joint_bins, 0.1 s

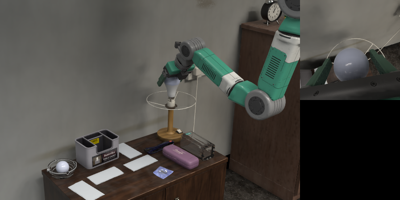R joints -23 6 18 109 -9 -75 9, 539 29 670, 64 -7 -77, -9 -100 1, 90. Torso joints 10. Base. Camera -751 1106 1269, 74 -56 -38, -60 -80 1

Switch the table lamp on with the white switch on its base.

128 127 128 132 128 126 128 208 128 128 128 128
